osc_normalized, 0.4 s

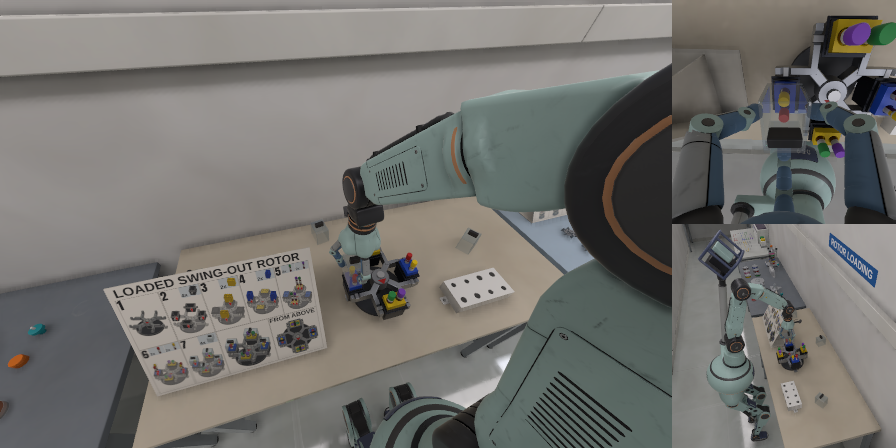R 345 54 186, -2 3 -100, -50 -87 -2, 54, tips 0 -34 146, 31 18 146, -30 17 146. Base. Camera 50 189 683, 66 -19 -73, -27 -96 0

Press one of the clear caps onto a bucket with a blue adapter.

[0.028, -0.035, -0.144, 0.118, 0.061, -0.001, 0.45, 0.000, 0.000, 0.000, -0.002, -0.007, 0.004, -0.008, -0.001, 0.004, 0.000, 0.000, 0.000]
